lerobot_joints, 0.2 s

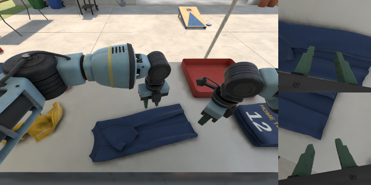R joints 122 61 -102 128 88 -83 22, 395 -261 127, 0 0 -100, 70 -71 0, 41. L joints 114 4 -95 85 89 -85 -85, 471 -55 112, -1 0 -100, 24 -97 0, 40. Torso joints 410. Base. Head 0 50. Camera 189 0 531, 64 0 -77, 0 -100 0
{"right_j1.pos": 122.4, "right_j2.pos": 61.1, "right_j3.pos": -102.2, "right_j4.pos": 128.4, "right_j5.pos": 87.8, "right_j6.pos": -83.0, "right_j7.pos": 22.5, "right_grip.pos": 38, "left_j1.pos": 114.3, "left_j2.pos": 3.5, "left_j3.pos": -94.6, "left_j4.pos": 84.7, "left_j5.pos": 88.7, "left_j6.pos": -85.3, "left_j7.pos": -84.8, "left_grip.pos": 36, "t1.pos": 409.6, "forward.pos": 0.0, "left.pos": 0.0, "turn_left.pos": 0.0, "pan.pos": 0.0, "tilt.pos": 50.0}

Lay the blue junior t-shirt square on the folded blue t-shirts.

{"right_j1.pos": 121.8, "right_j2.pos": 62.5, "right_j3.pos": -102.0, "right_j4.pos": 129.9, "right_j5.pos": 87.2, "right_j6.pos": -82.6, "right_j7.pos": 30.7, "right_grip.pos": 38, "left_j1.pos": 114.9, "left_j2.pos": 0.1, "left_j3.pos": -95.2, "left_j4.pos": 79.5, "left_j5.pos": 89.7, "left_j6.pos": -84.8, "left_j7.pos": -87.6, "left_grip.pos": 36, "t1.pos": 408.5, "forward.pos": -0.1, "left.pos": -0.1, "turn_left.pos": 0.0, "pan.pos": 0.0, "tilt.pos": 50.0}
